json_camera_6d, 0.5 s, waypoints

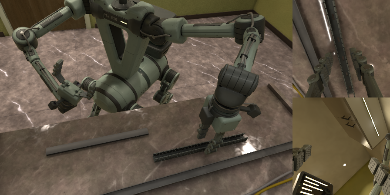R -227 -80 697, 42 -46 -78, 81 57 10, 116. L 172 126 615, -5 66 75, -26 -73 63, 39. Camera 578, 5 -66 -75
{"right": {"position": [-0.227, -0.080, 0.697], "rotation": [-0.405, 0.678, -0.613, 0.814, 0.574, 0.096], "gripper": 0.116}, "left": {"position": [0.172, 0.126, 0.615], "rotation": [-0.965, 0.161, -0.206, -0.257, -0.733, 0.630], "gripper": 0.039}}

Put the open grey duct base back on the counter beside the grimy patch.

{"right": {"position": [-0.227, -0.080, 0.697], "rotation": [-0.406, 0.677, -0.614, 0.813, 0.574, 0.095], "gripper": 0.116}, "left": {"position": [0.176, 0.074, 0.555], "rotation": [-0.965, 0.161, -0.206, -0.257, -0.733, 0.630], "gripper": 0.079}}
